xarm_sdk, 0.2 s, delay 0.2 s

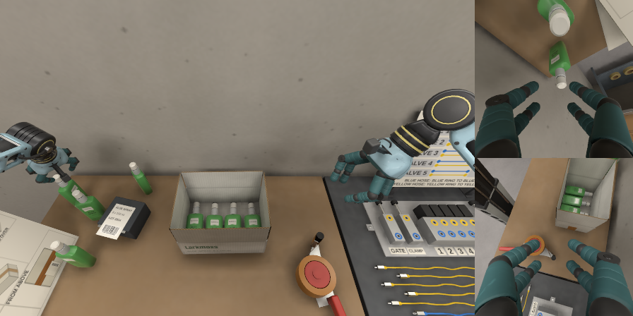R 400 -249 348, -13 48 -87, 97 26 0, 40, tips 19 -28 131, 19 28 131, -19 28 131, -19 -28 131. L 556 579 215, 28 42 -86, -78 62 4, 44, tips 19 30 131, 19 -30 131, -19 -30 131, -19 30 131. Base. Head 0 49. Camera 132 1 758, 66 0 -75, 0 -100 0
right.set_servo_cartesian([400.5, -248.7, 348.1, 180.0, -30.1, 104.9])
right.set_gripper_position(306)
right.move_thumb(18.8, -28.0, 131.0)
right.move_index(18.6, 28.5, 131.4)
right.move_middle(-18.6, 27.6, 130.6)
right.move_ring(-18.6, -28.1, 131.2)
left.set_servo_cartesian([556.0, 578.5, 215.0, 177.0, 30.3, -129.8])
left.set_gripper_position(332)
left.move_thumb(18.6, 30.0, 130.9)
left.move_index(18.6, -29.9, 130.9)
left.move_middle(-18.6, -29.8, 130.7)
left.move_ring(-18.6, 29.9, 130.8)
base.move(0.0, 0.0, 0.0)
head.move(0.0, 48.7)

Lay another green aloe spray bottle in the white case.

right.set_servo_cartesian([401.1, -248.7, 347.7, 180.0, -30.2, 104.9])
right.set_gripper_position(305)
right.move_thumb(18.8, -28.3, 130.8)
right.move_index(18.6, 28.4, 131.5)
right.move_middle(-18.6, 27.8, 130.7)
right.move_ring(-18.6, -27.7, 130.8)
left.set_servo_cartesian([565.7, 629.4, 202.8, 179.6, 34.8, -119.6])
left.move_index(18.6, -29.8, 131.0)
left.move_middle(-18.6, -29.4, 130.8)
left.move_ring(-18.6, 30.2, 130.8)
base.move(-0.2, 0.0, 0.0)
head.move(-0.1, 48.7)
